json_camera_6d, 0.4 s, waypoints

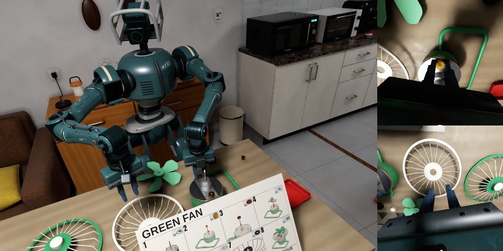R -183 214 762, 9 85 52, -79 38 -48, 28. L 45 194 956, 9 85 52, 98 -17 12, 20. Base. Camera 759, -9 -85 -52
{"right": {"position": [-0.183, 0.214, 0.762], "rotation": [0.609, 0.365, -0.704, -0.788, 0.380, -0.485], "gripper": 0.028}, "left": {"position": [0.045, 0.194, 0.956], "rotation": [-0.189, -0.500, 0.845, 0.978, -0.171, 0.118], "gripper": 0.020}, "base": [0.000, 0.000, 0.000]}

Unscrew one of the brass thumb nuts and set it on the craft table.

{"right": {"position": [-0.183, 0.215, 0.762], "rotation": [0.609, 0.365, -0.704, -0.788, 0.380, -0.485], "gripper": 0.028}, "left": {"position": [0.045, 0.195, 0.956], "rotation": [-0.826, -0.233, 0.513, 0.557, -0.473, 0.683], "gripper": 0.000}, "base": [0.000, 0.000, 0.000]}
